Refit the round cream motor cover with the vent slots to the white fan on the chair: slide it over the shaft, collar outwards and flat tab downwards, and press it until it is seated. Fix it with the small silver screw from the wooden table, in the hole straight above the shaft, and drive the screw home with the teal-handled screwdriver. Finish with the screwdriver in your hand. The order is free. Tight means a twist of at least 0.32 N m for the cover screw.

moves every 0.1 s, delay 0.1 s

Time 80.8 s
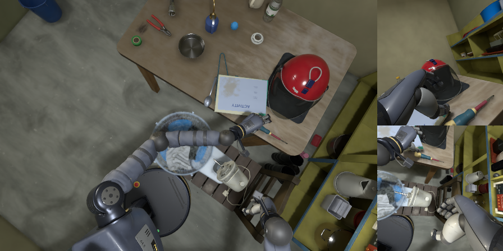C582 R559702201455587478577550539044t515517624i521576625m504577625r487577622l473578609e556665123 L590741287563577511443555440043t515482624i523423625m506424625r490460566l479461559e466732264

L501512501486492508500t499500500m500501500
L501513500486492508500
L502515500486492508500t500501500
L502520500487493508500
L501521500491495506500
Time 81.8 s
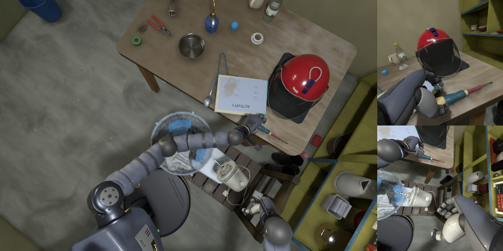C582 R559702201455587478577550539044t515517624i521576625m504577625r487577622l473578609e556665123 L590755286548588495448524418042t515482625i523424625m506425625r491460566l479461559e475730259

L503505500
L506511500
L509517499
L511520498
L510518498501500501500
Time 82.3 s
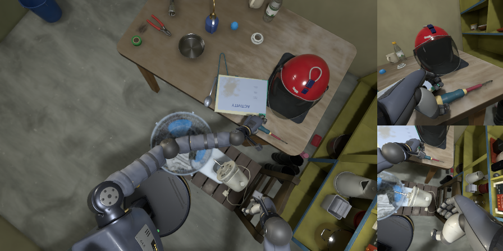C582 R559702201455587478577550539044t515517624i521576625m504577625r487577622l473578609e557665123 L593761286548588495448524418042t515482625i523424625m506425625r491460566l479461559e477729257

L508514499
L506511500
L505509499
L503505500
hold
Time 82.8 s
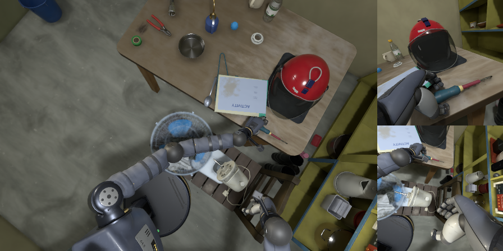C582 R559702201455587478577550539044t515517624i521576625m504577625r487577622l473578609e556665123 L597768286547588496448524418042t515482625i523424625m506425625r491460566l479461559e482727252

Lr499500500
Lt500495500i500504500m500504500
Lt500488500i500512500m500512500
Lt500488500i500512500m500512500
Li500509500m500508500
Lt500493498i500502499m500502498
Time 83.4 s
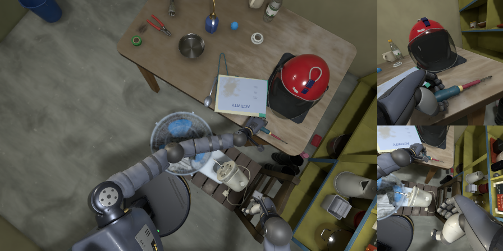C582 R559702201455587478577550539044t515517624i521576625m504577625r487577622l473578609e557665123 L597768286547588496448524418025t515474625i523433626m506434626r490460566l479461559e482727252

Lt501486495i499504498m500506497r500500497l500500498
Lt502480493i499507497m500508496
Lt501482494r500500497l501500497
Lt501481494i499509497m500511496r500500497
Ll501499498
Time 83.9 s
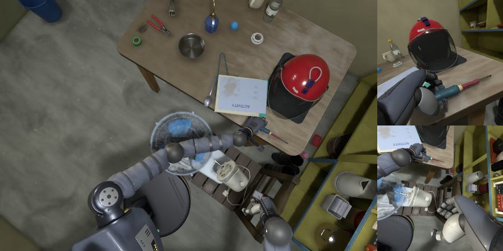C582 R559702201455587478577550539044t515517624i521576625m504577625r487577622l473578609e557665123 L597768286547588496448524418022t516471624i523434625m506434625r490460563l479461557e482727252

Li499509498r500500497l500500498
Ll500500498
Lr500499497l500500498
L500499500
Lr500499498l500499498
hold
L500499500
Lr500499499l500499499
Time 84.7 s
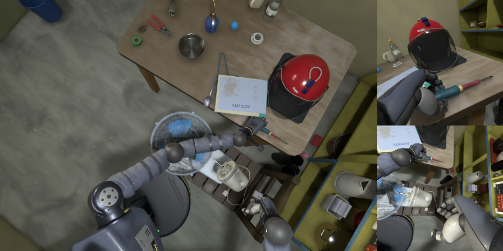C582 R559702201455587478577550539044t515517624i521576625m504577625r487577622l473578609e557665123 L597768286547588496448524418022t515471624i524435625m507434625r490459558l478460552e482727252

L500499500
L500496500
L499491499r500499499l500499499
L498486499
L497482499e495498508
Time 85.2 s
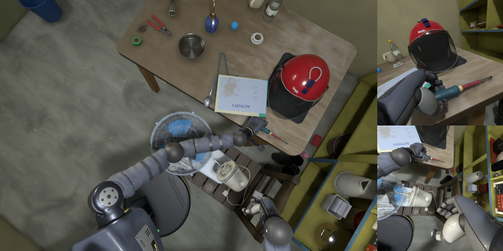C582 R559702201455587478577550539044t515517624i521576625m504577625r487577622l473578609e557665123 L597766286547588496448524418022t515471624i524435625m507434625r490458556l478459551e482727253

L497480499t502479493i499510497m499512495r499499500e496497508
L498483500t502476492i498511497m499513495e497497506
L499489499t503473490i498512496m499515494
hold
hold
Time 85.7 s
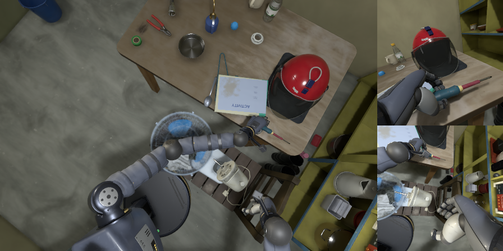C582 R559702201455587478577550539044t515517624i521576625m504577625r487577622l473578609e557665123 L596758285547588496448524418022t516471624i523435625m506434625r489457556l478458551e480726256

Lm499514494
hold
L498496499
L496490496
L491480492499502500500
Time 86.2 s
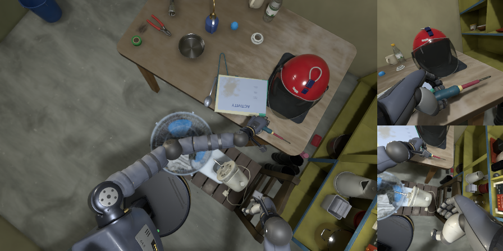C582 R559702201455587478577550539044t515517624i521576625m504577625r487577622l473578609e557665123 L596757285547588496448524418021t516471624i523435625m505434625r489457556l478458551e480726256

L486468486499504499500
L481462481499506500500
L477462476499507500500
R499500503 L474464473498508500500e482502515
R499501508 L472469470498509500500e482502514
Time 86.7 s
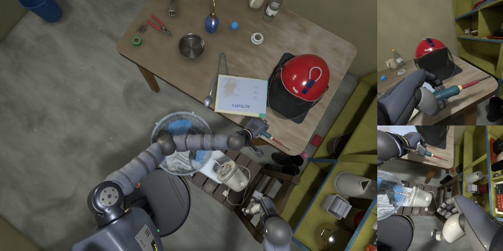C582 R559702201455587478577550539044t515517624i521576625m504577625r487577622l473578609e557665123 L588741277547588492442524422021t516471624i523435625m505434625r489457556l478458551e473729261

R497501515 L470474468498510501500e482503512
R496501520 L469479466498511501500e482504510
R496502522 L468483464497512500500
R497502523 L467485463497512500500
R497502523 L467486463498512501500
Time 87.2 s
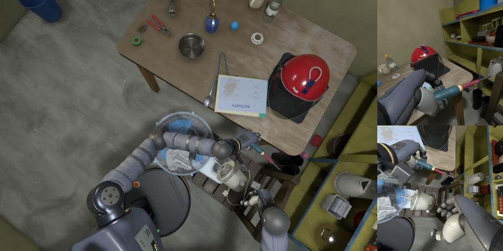C582 R558702210455587477577550539044t515517624i521576625m504577625r487577622l473578609e554664133 L570728257544587479427521434021t516471624i523435625m505434625r489457556l478458551e461732268

R496502523 L468486464498511501500
R496502521 L468487465497510500500t502474490
R497501517 L468487465497510500500
R498500511 L470487467498509501500
L471487468498508501500e496498504
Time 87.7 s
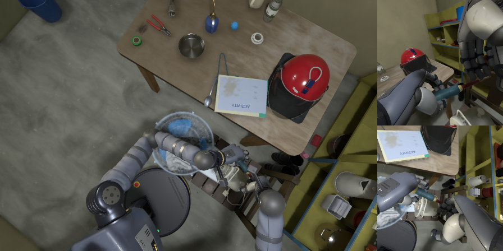C582 R556703220455586477577550539044t515517624i521576625m504577625r487577622l473578609e551664142 L555721240540586469417519447021t516471624i523435625m505434625r489457556l478458551e456734269

L476489472499507500500
L482492480499505500500
L490496489
L496498496
hold
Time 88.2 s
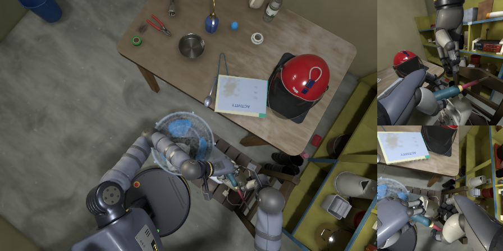C582 R556703221455587478577550539044t515517624i521576625m504577625r487577622l473578609e551664143 L543716228536586464413518455021t516471624i523435625m505434625r489457556l478458551e455733270

R500500500
hold
R498504499500499500500
R494510498
R491517497500498500500
R488522496500497500500
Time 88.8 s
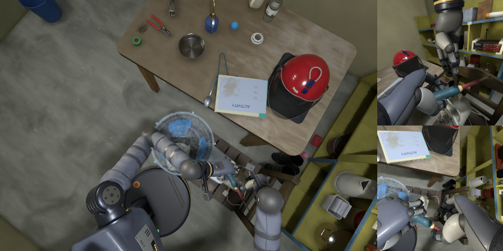C582 R555705221456587477577550540044t515517624i521576625m504577625r487577622l473578609e551665143 L543716228536586464412518455021t516471624i523435625m505434625r489457556l478458551e455733270

R488522495 Lt501474490
R490519495500499500500
R492515496
R494511497
R496507498
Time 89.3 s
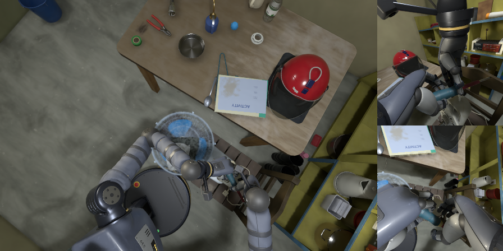C582 R549716219456587476576550542044t515517624i521576625m504577625r487577622l473578609e554671139 L543716228536586464412518455021t515471624i523435625m505434625r489457556l478458551e455733270

hold
hold
Rt500505500i500496500m500496500r500496500l500495500
Ri500495500m500495500r500495500
Rt500505500i500495500m500495500r500495500l500495500
Rt500505500i500495500m500495500r500495500l500495500
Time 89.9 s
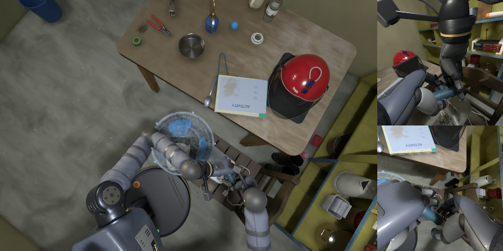C582 R549717219456587476576550542037t515521624i521573625m504574625r487574622l473575609e554671139 L543716228536586464412518455021t515471624i523435625m505434625r489457556l478458551e455733270

Rt500504500i500495500m500495500r500495500l500495500
Rt500504500i500495500m500495500r500495500l500495500
Rt500505500i500495500m500495500r500495500l500495500
Rt500505500i500495500m500495500r500495500l500495500
Rt500505500i499500500m500495500r500495500l500495500
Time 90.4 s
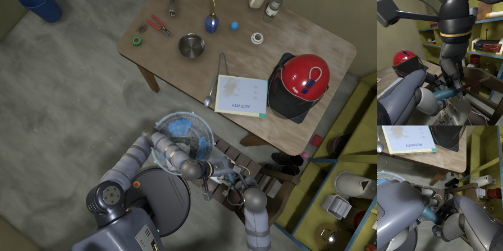C582 R549717219456587476576550542024t515527625i521566626m504566625r488566622l473568609e554671139 L543716228536586464412518455021t515471624i523435625m505434625r489457556l478458551e455733270

Rt500500499m500495500r500495500l500495500
Rm500494500r500495500l500496500
Rt501509498i500494499m500498499r500496500l500497500
Rt502522494i500488497m501497498
Rt502524494i500488497
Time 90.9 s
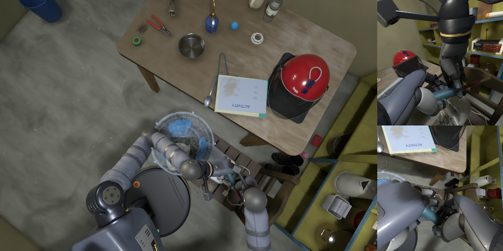C582 R549717219456587476576550542021t515527624i520565626m504560626r488559622l473561609e554671139 L543716228536586464412518455021t514471624i523436625m505434625r489457556l478458551e455733270

Rt502524492i500487496m501494497r500497499
Rt502524492i499486496m500493497r500496498
Rt502524491i499485495
Rt502525491
Rt502526490i500485495r501497499
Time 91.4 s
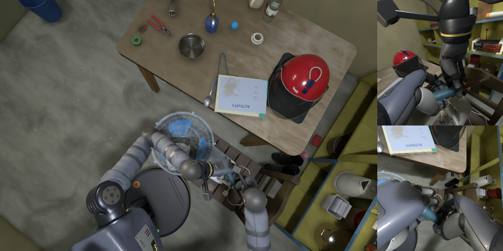C582 R549717219456587476576550542018t515530624i521565626m504561625r487558621l473560609e554671139 L543716228536586464412518455021t515471624i523435625m505434625r489457556l478458551e455733270

Rt503531487i499482493m501492496r501496499 Lt502480494i499509497m500511496
Lt500493498i500503499m500504498
Lt500501500i500499500m500499500
Rt503533485i500481493m500491496 Lt500502500i500498500m500498500
Lt500502500i500498500
hold
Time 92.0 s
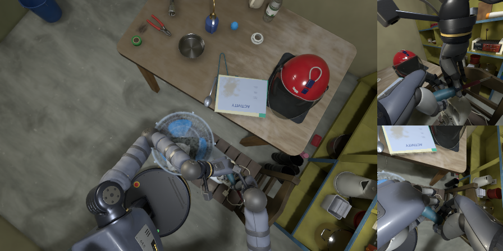C582 R549717219456587476576550542017t516531624i521565625m504561625r488558622l473560609e554671139 L543716228536586464412518455026t515473624i523433625m505431625r489457556l478458551e455733270

Lt500505500i500497500m500497500
Li500496500m500496499r500500503l500501501
Rt503532486i499480493r500495498 Li500497500m501496499r500501504l501502505
Lm501499500r501504505l501503505
Lt501503500i500497500m501498500r500502506l501502506
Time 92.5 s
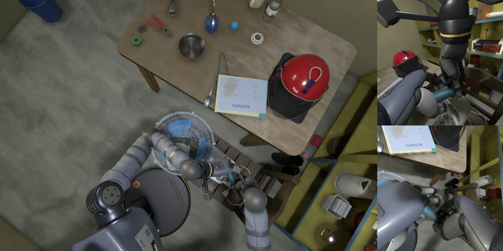C582 R549717219456587476576550542017t517532624i521566626m504561625r487557621l473560609e554671139 L543716228536586464412518455035t514478624i524429625m506427625r490459560l478460554e455733270

Lr500500504l500500503
Rt501531486 Lt500505500i500495500m500496500r500499503l500499503
Li500496500r500500502l501500502
hold
hold
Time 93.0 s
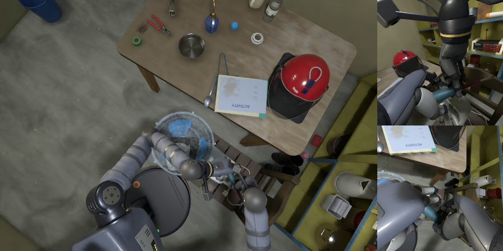C582 R549717219456587476576550542017t517532624i521566626m504561625r487557621l473560609e554671139 L543716228536586464412518455045t515483624i524423625m506423625r490460565l479461559e455733270

L499500500t500503500i500498500m500497500r500500501
Rt500531487i500478492 L497495502i500498500
L495490504t500503500i500497500m500497500
L493483507
L492480508
L493482507
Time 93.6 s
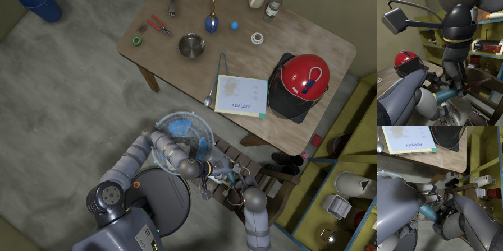C582 R549717219456587476576550542017t516531624i522565626m504561625r487557621l473560609e554671139 L541711230536586464413518455051t515486624i524420625m506420625r490460566l479461559e456730272

L495488504
L497494502
hold
hold
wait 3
Rt499531487r501496499
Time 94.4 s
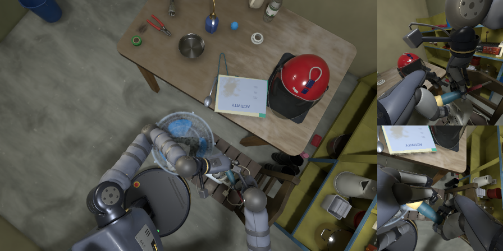C582 R549717219456587476576550542017t516531624i522565626m504561625r487557621l473560609e554671139 L539707232536586464412518455051t515486624i524420625m506420625r490460566l479461559e456728274

hold
hold
L499500503498500501500
L497499506494499503500
L494499511490497505500
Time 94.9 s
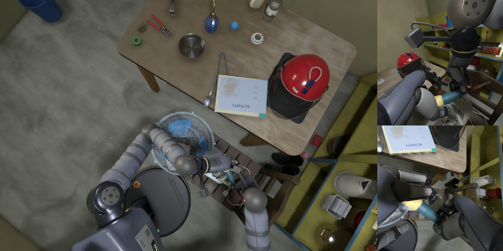C582 R549717219456587476576550542017t515531624i522565626m504561625r488558622l473560609e554671139 L539707233535586462412516455051t515486624i524420625m506420625r490460566l479461559e456728274

L492499515487495506500
L492499517485495507500
L492498517484495508500
L493499517484495508500
L493501516484494508500
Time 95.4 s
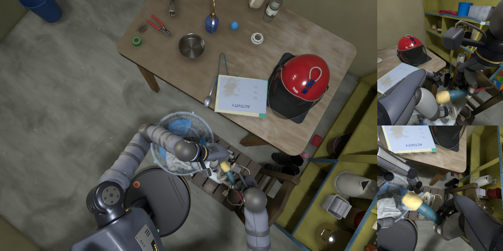C582 R549717219456587476576550542017t515531624i522565626m504561625r488558622l473560609e554671139 L535706240529577443416492446051t515486624i524420625m506420625r490460566l479461559e452729275

L494502514485494507500
L495502513485495507500
Ri498479492m501492497r501494498 L496503512484495508500
L496504511484495508500
L497505510484495508500e491501503
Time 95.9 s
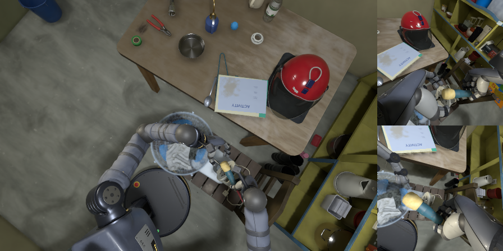C582 R549717219456587476576550542017t515531624i522565626m504561625r488557622l473560609e554671139 L532707247526560424426462445051t515486624i524420625m506420625r490460566l479461559e449731274

L498506509484494507500e487498506
L499507508485494507500e490500503
L499508507485495508500
L500508506484495508500
L500509505484495508500
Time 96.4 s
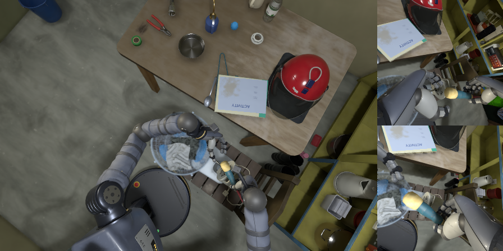C582 R549717219456587476576550542017t515531624i522565626m504561625r488557622l473560609e554671139 L531709251527542413437440452051t515486624i524420625m506420625r490460566l479461559e445731275

L500509504484495507500
L501509503484495507500
L501510502484494508500
L502510501485494508500
L502510500485495507500
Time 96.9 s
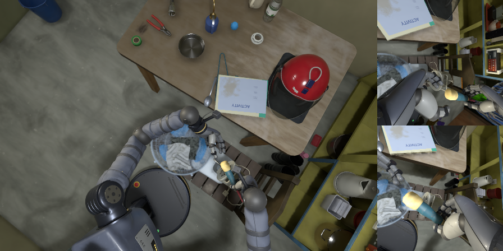C582 R549717219456587476576550542017t515531624i522565626m504561625r488557622l473560609e554671139 L532714252532519407451419467051t515486624i524420625m506420625r490460566l479461559e444736272

L502509498484495507500
L502509497485495507500
L503509497486495507500
L503507497489496505500
L502505498492498504500
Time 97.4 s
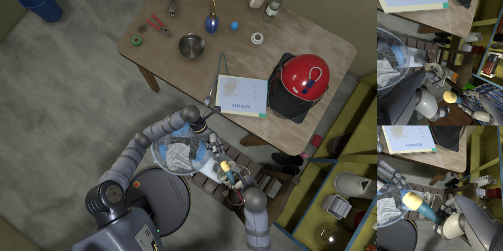C582 R549717219456587476576550542017t515531624i522565626m504561625r488557622l473560609e554671139 L533718251539498408464407487051t515486624i524420625m506420625r490460566l479461559e443740268

Rt501531487i498478492 L501502499496499502500
L500500499
hold
Rt500528489i500480493m500493497r500497498
Rt499521492i501483494m500495498r500498499 L500500499
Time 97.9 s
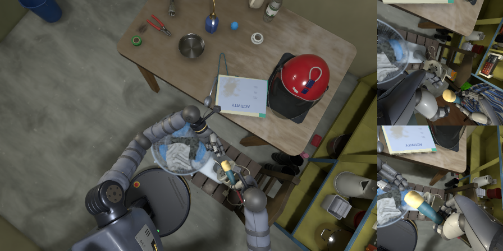C582 R549717219456587476576550542017t516531624i519565626m504561625r488556621l473560609e554671139 L534718251541494409467406492051t515486624i524420625m506420625r490460566l479461559e443742266

L501502496
Rt499521493 L503503492499500499500
L507503485498500499500
L510502478498501499500
L512501474
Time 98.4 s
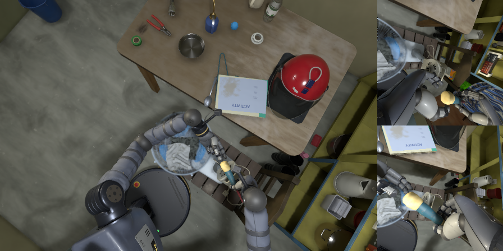C582 R549717219456587476576550542018t515530624i521565625m504561625r488557621l473560609e554671139 L536719246540492409466406493051t515486624i524420625m506420625r490460566l479461559e444743264

L512499472
L512498472
L512498472
L511499475
L509499479
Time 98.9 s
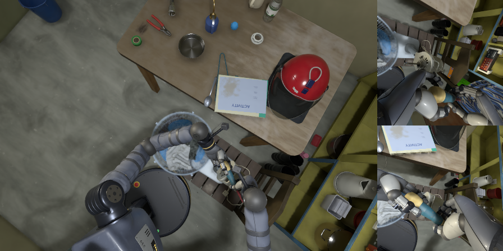C582 R549717219456587476576550542018t515530624i521565625m504561625r488557621l473560609e554671139 L543719230540491409465406494051t515486624i524420625m506420625r490460566l479461559e450746258

L507499484
L505499489
L502499494
Rt500525491r501496499
Rt501528490i499482494m501494498r501496498
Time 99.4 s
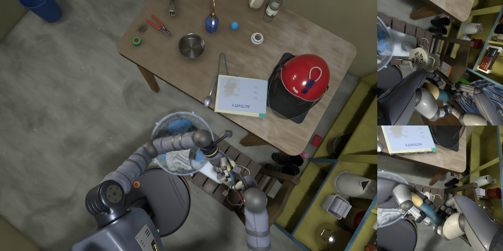C582 R549717218456587476576550542018t515530624i521564625m504561625r488557621l473560609e554671139 L545719226540491409465406494052t515486624i524420625m506420625r490460566l479461559e452746257

Rt501531487i499480492m501493497
Rt502532487r500495498 Lt501499500i500504500m500504500
Ri500479492r500496498 Li500512500m500512500
Rt501528488i501481493r500497499
Rt500522492i501484495m500495498 L500500500i500512500m500512500
